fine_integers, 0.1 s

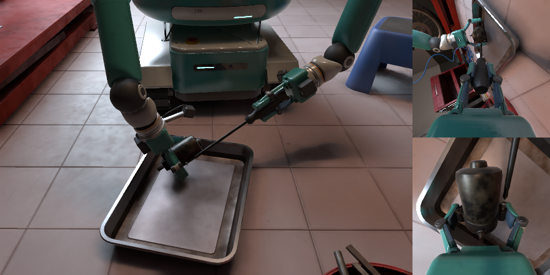R 549 -143 31, -13 37 -92, 94 34 0, 85. L 509 73 151, 31 -85 -42, 12 48 -87, 22. Camera 1184 -122 566, -81 7 -58, 9 100 0
54861,-14349,3066,-16051,-22876,-3298,8506,50854,7344,15065,-837,23993,-14548,2231

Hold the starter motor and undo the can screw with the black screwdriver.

54869,-14366,3270,-16034,-22852,-3330,7548,50852,7348,15114,4710,22055,-12244,45
